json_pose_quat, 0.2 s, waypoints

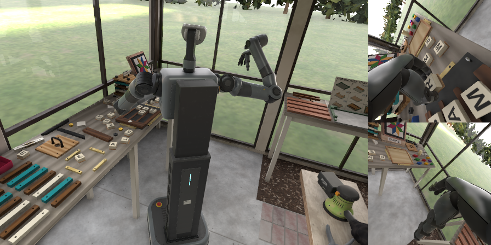R 361 -487 1296, 0 0 -100, 100 0 0, 96, tips 17 -13 122, 29 106 123, 6 107 125, -18 107 121. L 640 132 914, 20 29 -94, -82 58 0, 35, tips 17 -20 123, 26 -71 125, 6 -71 125, -14 -43 56. Base. Camera -1075 325 1744, 83 -24 -51, -23 -97 8
{"right": {"position": [0.361, -0.487, 1.296], "rotation": [0.000, -0.707, -0.707, 0.000], "gripper": 0.096, "thumb": [0.017, -0.013, 0.122], "index": [0.029, 0.106, 0.123], "middle": [0.006, 0.107, 0.125], "ring": [-0.018, 0.107, 0.121]}, "left": {"position": [0.640, 0.132, 0.914], "rotation": [0.158, -0.451, 0.874, 0.084], "gripper": 0.035, "thumb": [0.017, -0.020, 0.123], "index": [0.026, -0.071, 0.125], "middle": [0.006, -0.071, 0.125], "ring": [-0.014, -0.043, 0.056]}, "base": [0.000, 0.000, 0.000]}

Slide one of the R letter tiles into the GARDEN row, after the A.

{"left": {"position": [0.638, 0.132, 0.883], "rotation": [0.156, -0.453, 0.874, 0.082], "gripper": 0.020, "thumb": [0.019, -0.040, 0.119], "index": [0.025, -0.062, 0.123], "middle": [0.006, -0.060, 0.122], "ring": [-0.013, -0.043, 0.056]}}
